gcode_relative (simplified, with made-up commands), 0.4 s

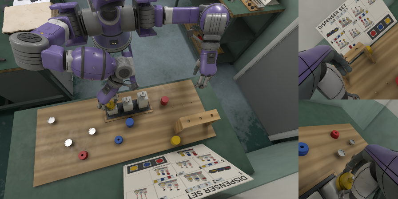R 466 -83 110, -1 -1 -100, 41 -91 0, 35, tips 15 21 124, 24 71 126, 6 72 126, -10 42 56. L 488 322 239, 0 0 -100, -98 18 0, 50, tips 15 -14 124, 23 -80 126, 7 -80 125, -10 -40 66. Base. Camera 767 -14 766, -39 17 -90, 26 96 7

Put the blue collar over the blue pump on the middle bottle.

T1 G91 G1 X0.1 Y0.6 Z0.2 A0.4 B-0.4 C9.2 S41.9
T1 M100 (thumb) 0.3 -5.8 0.3
T1 M100 (index) 0.0 3.9 0.3
T1 M100 (middle) 0.0 5.8 0.5
